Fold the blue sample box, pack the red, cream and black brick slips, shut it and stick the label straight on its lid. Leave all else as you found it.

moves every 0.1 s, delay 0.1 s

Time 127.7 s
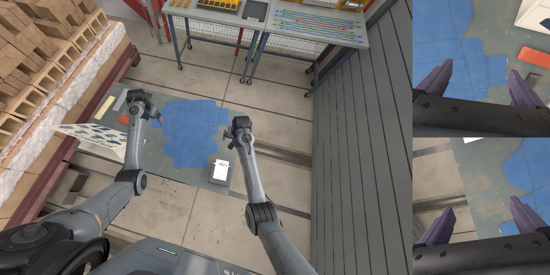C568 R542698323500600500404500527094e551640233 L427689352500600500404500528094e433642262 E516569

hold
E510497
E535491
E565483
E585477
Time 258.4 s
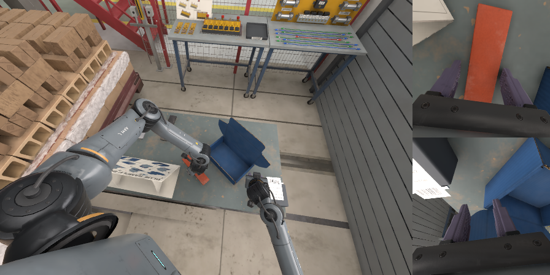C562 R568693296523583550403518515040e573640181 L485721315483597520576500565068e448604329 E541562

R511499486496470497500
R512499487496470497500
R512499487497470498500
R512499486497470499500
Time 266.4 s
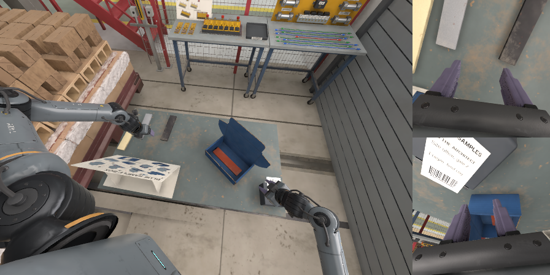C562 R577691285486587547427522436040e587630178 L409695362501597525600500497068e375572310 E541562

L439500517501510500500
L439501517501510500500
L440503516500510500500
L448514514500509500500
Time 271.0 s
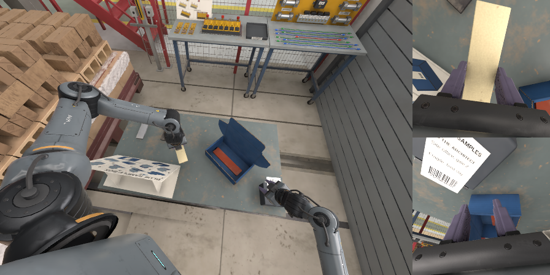C562 R577691285486587546427522436040e587630178 L470691339490597524593500537049e417590333 E541562

L561499478500490500500e576499511
L561498480500490500500e581487506
L561498480500489500500e583482498
L560498480500489500500e579480490
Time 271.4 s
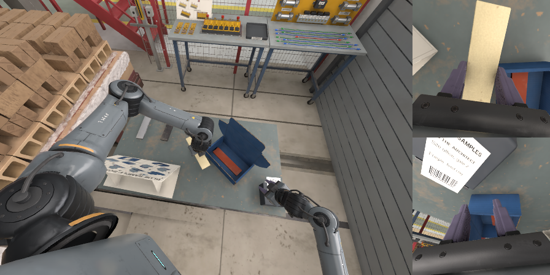C562 R577691285486587547427522436040e587630178 L497691330486597522585500552049e452586335 E541562

L561498481500490500500e571486482
L561499485500491500500e562500475
L559505498500493499500e550509473
L552511510500495499500e544513471
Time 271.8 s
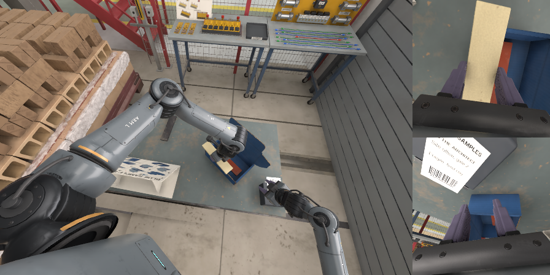C562 R577691285486587547427522436040e587630178 L524691323483596520577500564049e480585325 E541562

L531508510e525508481
L510502504e508503494
Le500499501
hold
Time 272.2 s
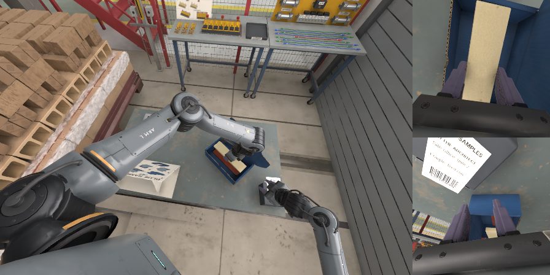C562 R577691285486587547427522436040e587630178 L536694326483597520574500567049e487587320 E541562

hold
L501518500
L500537501500501500500
L500543500500502500500
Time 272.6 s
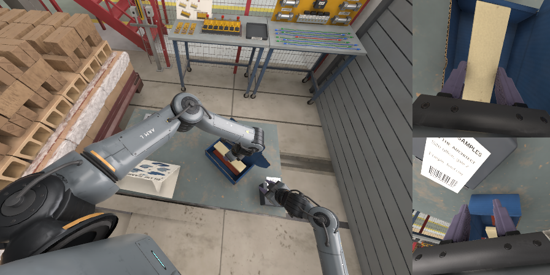C562 R577691285486587547427522436040e587630178 L536697327483597520575500567049e488589318 E541562

L500539501
L500531501500501500500
L500523500500501500500
L501512500
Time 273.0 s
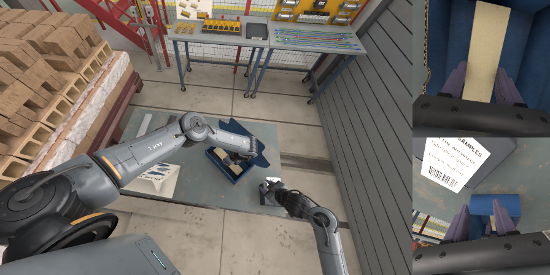C562 R577691285486587546427522436040e587630178 L535715327483597519576501565049e492602309 E541562

hold
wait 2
L500501500500500500519
hold
hold
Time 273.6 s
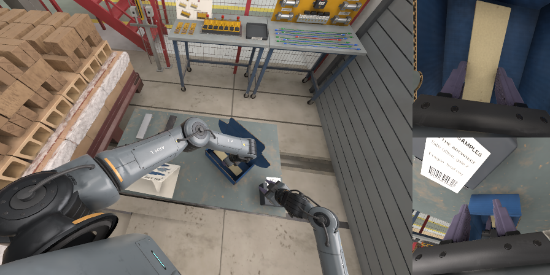C562 R577691285486587547427522436040e587630178 L536717327483597520576500565049e492602308 E541562

hold
hold
hold
L499485500
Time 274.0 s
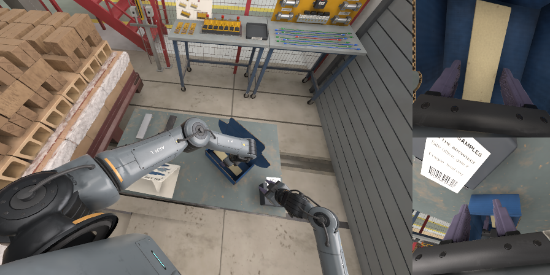C562 R577691285486587547427522436040e587630178 L536717327483597520576500565068e492603308 E541562

L499459501
L491447508500503500500e482460534
L475454518500507500500
L460470525500510500500
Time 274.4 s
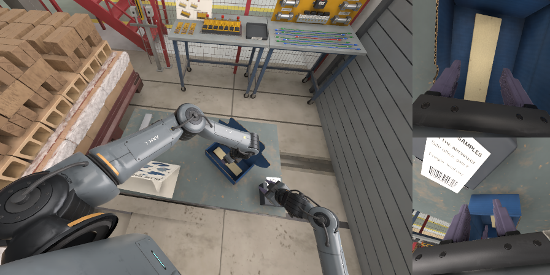C562 R578691285486587547427522436040e587630178 L533701329484597521579500562068e483588322 E541562

L451486530499512500500
L447496533499514500500
L446500534500514501500e448485521
L446501534500514501500e447487516
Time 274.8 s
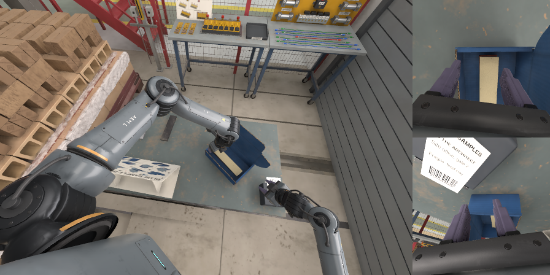C562 R577691285486587547427522436040e587630178 L511695343488597523589500546068e460580334 E541562

L448500534500514500500e440493512
L447500534500514500500e437496507
L446501533500514500500e439500501
L447500534500514500500
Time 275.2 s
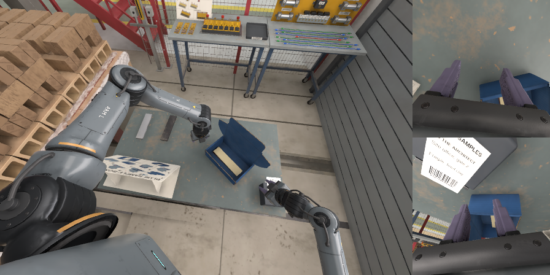C562 R577691285486587547427522436040e587630178 L488695358493597525597500525068e433578337 E541562

L447501534500514500500e445498493
L448500534500514500500e449499490
L447501533500514500500
L448500533500514500500
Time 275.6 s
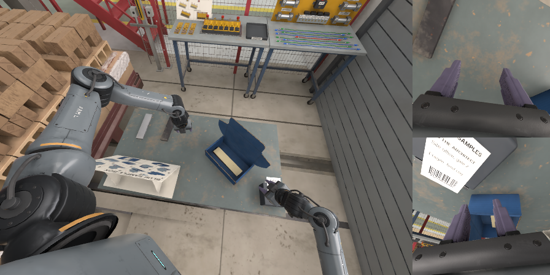C562 R577691285486587547427522436040e587630178 L464695373499597526600500504068e412577334 E541562

L447501534500514500500
L452508531500513500500
L460521525500511500500
L473523517501508500500e500515498
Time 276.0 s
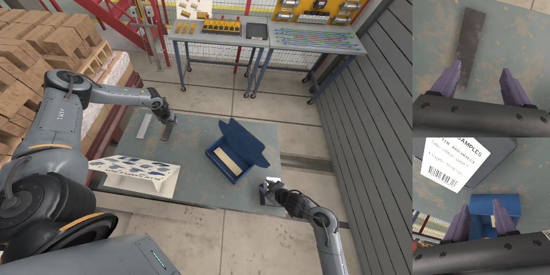C562 R577691285486587547427522436040e587630178 L442698387504597525599500484068e404578330 E541562

L489512507e499510498
hold
hold
hold
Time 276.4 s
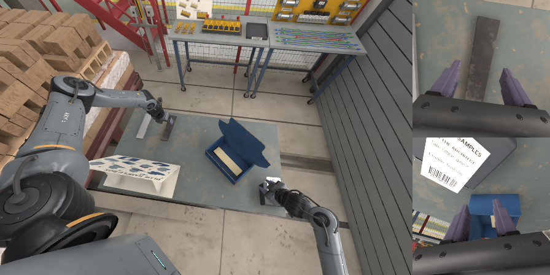C562 R577691285486587547427522436040e587630178 L437703390505597526598500479068e403581330 E541562

L499524499
L499545499
L500544497499501500500
L500530498
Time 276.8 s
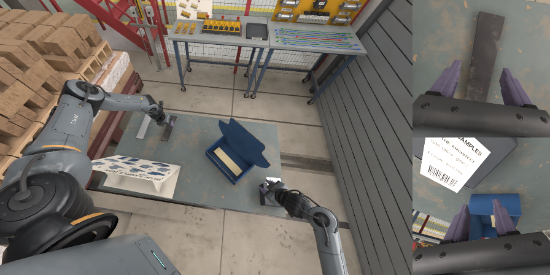C562 R577691285486587547427522436040e587630178 L437713390505597525598500479068e409587331 E541562

L499515500
L500505500
hold
hold
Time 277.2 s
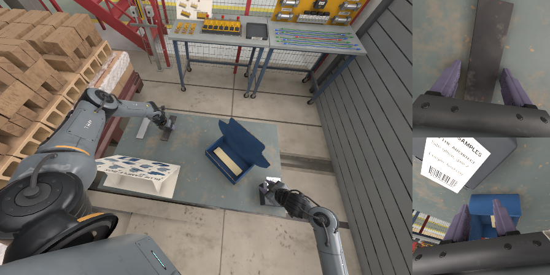C562 R577691285486587547427522436040e587630178 L437721389505597525598500478068e414593330 E541562

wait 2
L499500500
L499499501
hold
L500500500
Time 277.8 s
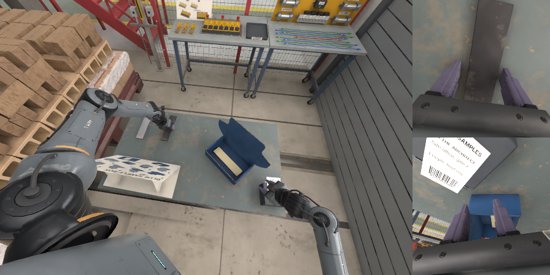C562 R577691285486587547427522436040e587630178 L437721390505597525598500478068e414593330 E541562

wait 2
L500500500500500500460
L500500500500500500460
L500500500500500500460
hold
L500500500500500500460
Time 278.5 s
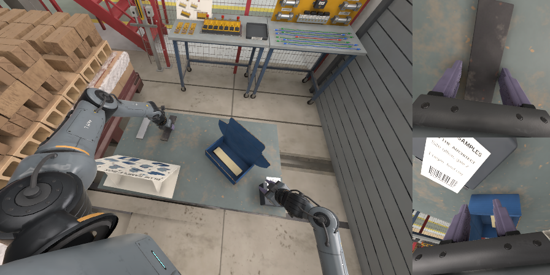C562 R577691285486587547427522436040e587630178 L437721389505597525598500478057e413593330 E541562

L499500500501500500490
L499485500501500500490
L500458501500500500490
L506441498500498500500
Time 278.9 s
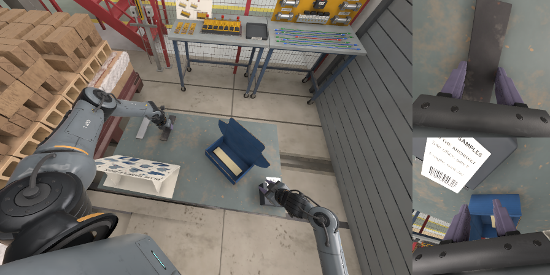C562 R577691285486587546427522436040e587630178 L436716389505597525598500479049e408587331 E541562

L516440489500495500500
L531456476500492500500e485477497
L544476467499488500500e505489504
L552490463499485500500e519499509
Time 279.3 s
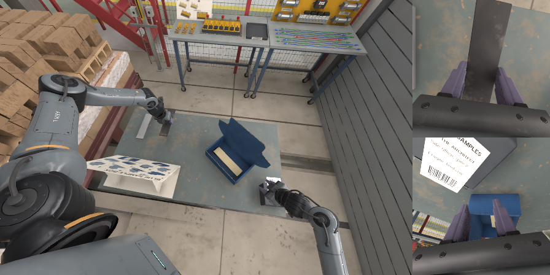C562 R577691285486587547427522436040e587630178 L443695384504596526599500486049e400577329 E541562

L554495461500485500500e530504512
L554497460500485500500
L553498460500485500500
L553498460500485500500
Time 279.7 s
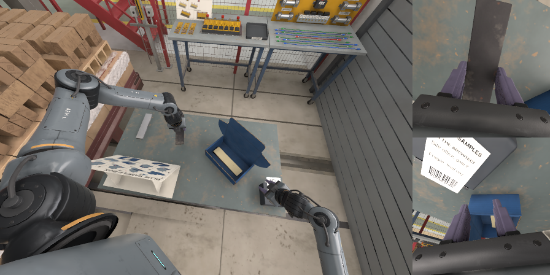C562 R577691285486587546427522436040e587630178 L469692365497597526599500512049e416580335 E541562

L553498460500485500500e552510508
L553498460499485500500e557511504
L552498460500485500500e559513499
L552498460500485500500e559511495
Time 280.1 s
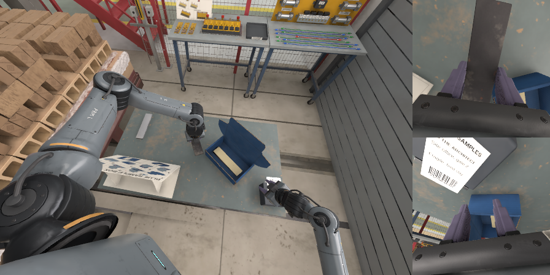C562 R577691285486587546427522436040e587630178 L490691349492597525595500532049e434583337 E541562

L552498460500485500500e564503491
L553497461500484500500e571494485
L554497462500484500500e570490479
L554502474500487500500e561496474
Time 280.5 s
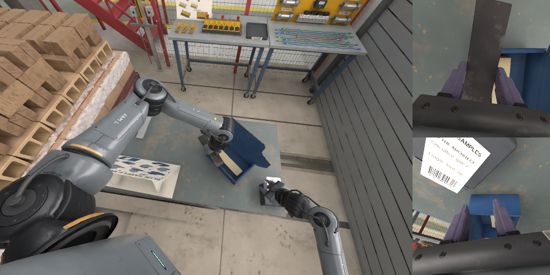C562 R577691285486587546427522436040e587630178 L513691332486597522585500553049e463585332 E541562

L554509493500491500500e553508469
L542509504500494499500e538511474
L520504504
hold
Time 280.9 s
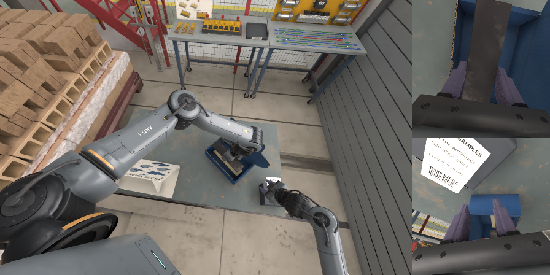C562 R578691285486587546427522436040e587630178 L535694326482597519575501566049e486587320 E541562

hold
hold
L501516500
L501533501
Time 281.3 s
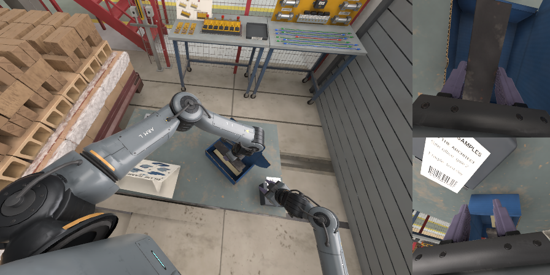C562 R577691285486587547427522436040e587630178 L536695326483597520575500566049e487589319 E541562

L500537499
L501532500
L501526501
L500520500
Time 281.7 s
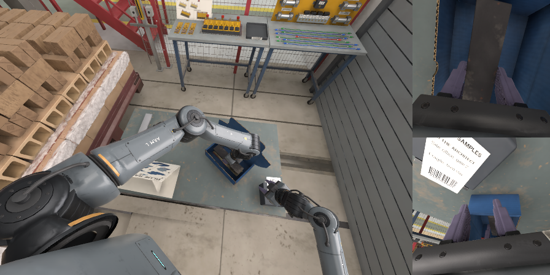C562 R577691285486587546427522436040e587630178 L536710326483597519575500566049e490599312 E541562

L500510500
hold
L500500501
L500500500
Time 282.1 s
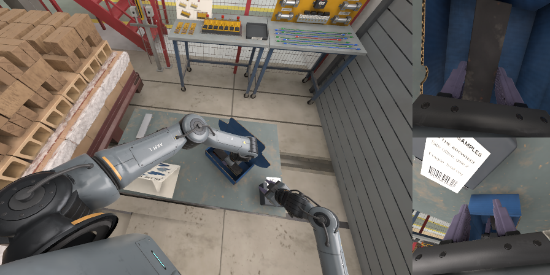C562 R577691285486587547427522436040e587630178 L536714326483597519575500566049e491601310 E541562

L500501500500500500519
hold
hold
hold
hold
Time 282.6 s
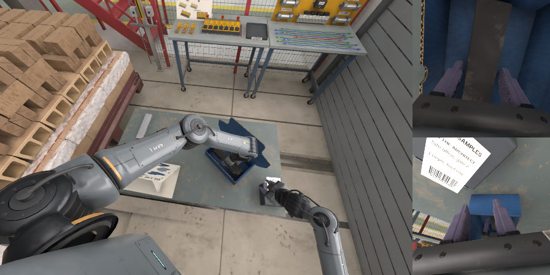C562 R577691285486587547427522436040e587630178 L536714326483597519575500566068e491601310 E541562

hold
L500497500
L500483500
L500468501
L498461502
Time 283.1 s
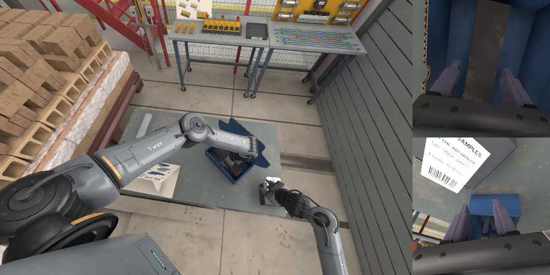C562 R577691285486587546427522436040e587630178 L536711326483597519575500566068e490599312 E541562

L494463502e490473519
L487467503
L481472505
L486484504
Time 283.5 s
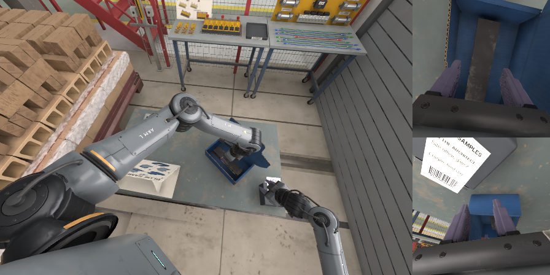C562 R577691285486587547427522436040e587630178 L532693327484597520575499566068e482585324 E541562

L495495501
hold
hold
hold
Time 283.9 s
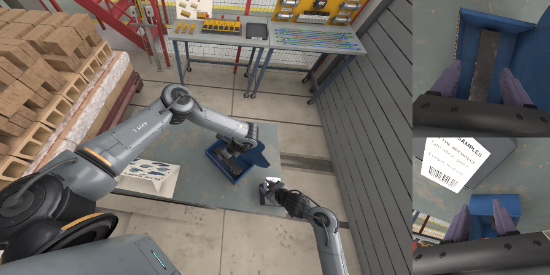C562 R577691285486587547427522436040e587630178 L530691328483597520575500566068e481584325 E541562

hold
L500501500
L500501500
hold
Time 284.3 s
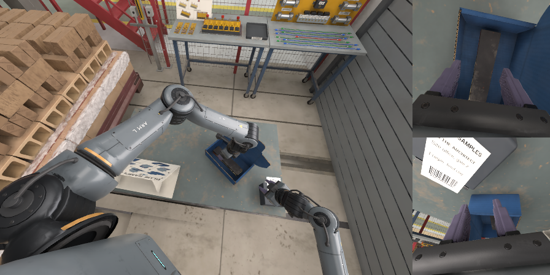C562 R577691285486587547427522436040e587630178 L530691328483597520575500566068e481585324 E541562

hold
R499479510499499504496 L497486514496500497468
R498457521498499508500 L493473529491500493500
R500448530498500510500e516475539 L491466539490499491500
R501454530497500511500e521464540 L490467535490499491500
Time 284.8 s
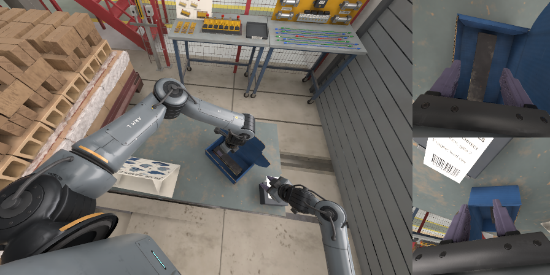C562 R577679291479587545426516435040e591625189 L528683336490599511575500566068e469578332 E541562

R509470534497499511500e519459544 L491469533490500491500
R515485539498499511500e509463546 L493469535489500491500
R511493526 L494474539489500491500
R504497508500500502500 L497482542489500491500
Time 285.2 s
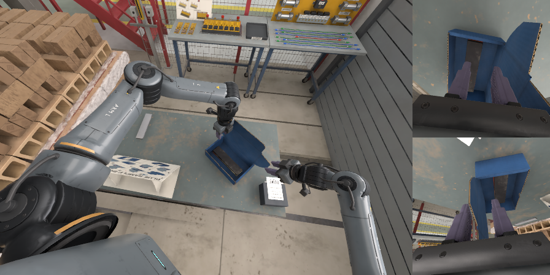C562 R581668306465584542425501434036e595610206 L524670352504600495575501566036e456572336 E541562

L500493542489500492500
L505500541491500492500e528503493
R501500501 L505501528495500495500e525500492
Le511499496
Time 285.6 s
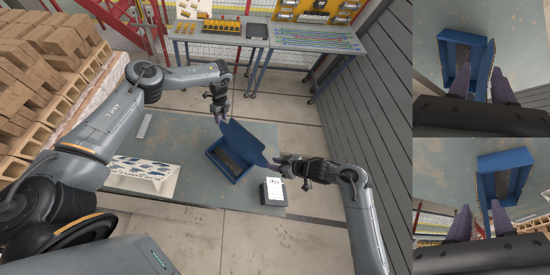C562 R581668307464584542425500434036e595610206 L525667368515597481575502566036e462573335 E541562

L500500501
hold
R499502500 L500502500
R495510505 L501512498
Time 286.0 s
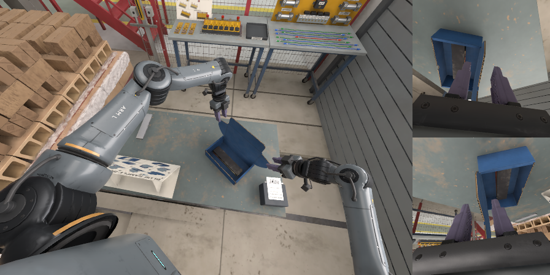C562 R581668307464584542425501434036e595610206 L525667371516597480575501566036e465573334 E541562

R491521510 L503523495
R489523510 L504525495
R492517508 L503520497
R496509505 L503511498500500499500
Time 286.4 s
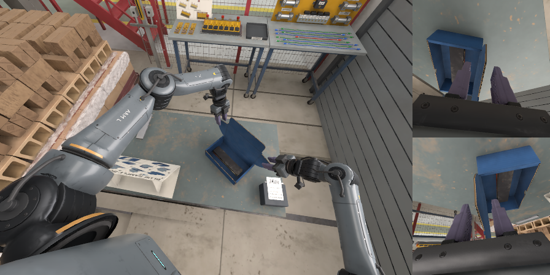C562 R578676310464584541425500434036e591613210 L526675369516597480575501566036e468579332 E541562

L501504499
hold
hold
hold
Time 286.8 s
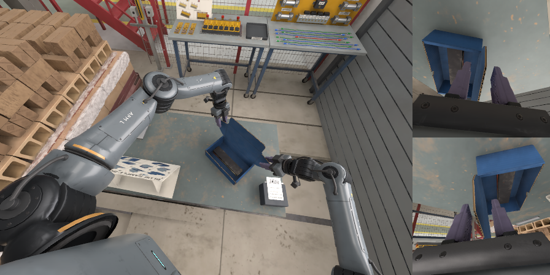C562 R577678311464584542425501434036e591613210 L527677369517597480575501566036e468580332 E541562

hold
R500500500500500500464 L500500500500500500464
hold
hold
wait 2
